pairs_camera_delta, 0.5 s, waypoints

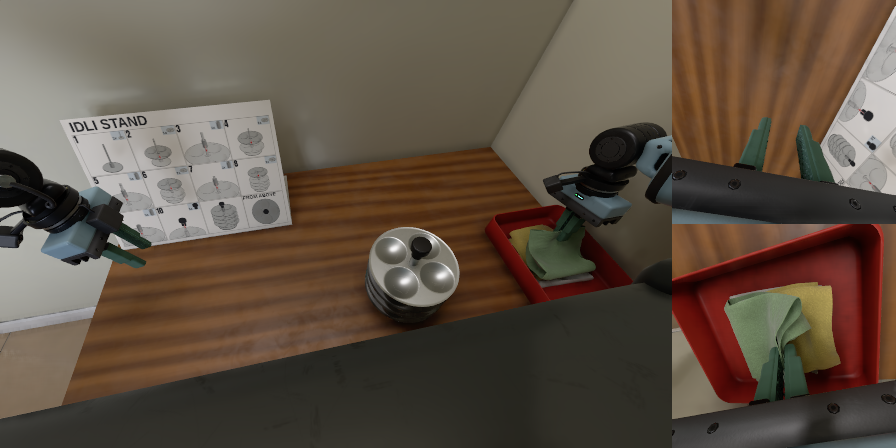R 503 22 587, 4 75 67, -19 -65 74, 4. L -365 53 488, 25 54 80, -16 -80 58, 30. Base. Camera 566, 0 -60 -80

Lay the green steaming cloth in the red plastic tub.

R: position x=-3 y=+4 z=+30 rotation rx=-2.2 ry=+0.4 rz=-0.3 grip=+2 | L: position x=+0 y=+0 z=+0 rotation rx=+0.0 ry=+0.5 rz=+0.7 | base forward=+0 left=+0 turn_left=+0.0
